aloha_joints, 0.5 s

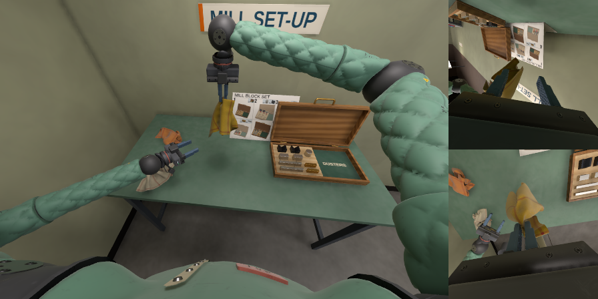R joints 92 25 -80 106 94 -100 81, 700 42 1282, 0 0 -100, 0 -100 0, 8. L joints 15 63 -43 125 -4 -3 -125, 652 195 1044, 66 -74 -9, 75 66 3, 59. Torso joints 829. Base. Head 3 47. Camera 143 9 1587, 67 3 -74, 5 -100 0
[0.263, 1.092, -0.751, 2.189, -0.063, -0.048, -2.179, 0.54, 1.610, 0.441, -1.393, 1.844, 1.647, -1.745, 1.409, 0.08, 0.829, 0.000, 0.000, 0.000, 0.054, 0.821]

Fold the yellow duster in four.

[-0.043, 0.773, -0.450, 2.242, -0.319, -0.226, -2.192, 0.54, 1.611, 0.440, -1.393, 1.842, 1.647, -1.746, 1.408, 0.05, 0.828, 0.000, 0.000, 0.000, 0.057, 0.818]
